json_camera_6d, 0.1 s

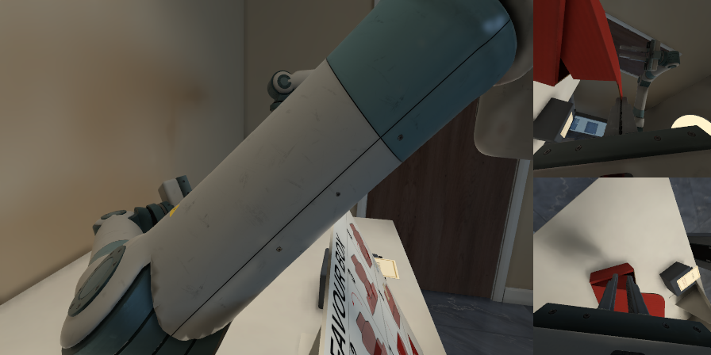R 51 -7 955, 4 100 -6, 51 -7 -86, 20. L -45 29 711, 79 -27 56, -39 -91 12, 2. Base. Camera 393, 2 -97 -23
{"right": {"position": [0.051, -0.007, 0.955], "rotation": [0.858, -0.003, 0.514, 0.513, -0.067, -0.856], "gripper": 0.020}, "left": {"position": [-0.045, 0.029, 0.711], "rotation": [-0.477, 0.311, 0.822, -0.392, -0.912, 0.118], "gripper": 0.002}, "base": [0.000, 0.000, 0.000]}

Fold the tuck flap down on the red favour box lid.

{"right": {"position": [0.032, -0.019, 0.956], "rotation": [0.698, -0.140, 0.702, 0.651, -0.285, -0.704], "gripper": 0.020}, "left": {"position": [-0.044, 0.032, 0.711], "rotation": [-0.491, 0.282, 0.824, -0.366, -0.925, 0.099], "gripper": 0.000}, "base": [0.000, 0.000, 0.000]}
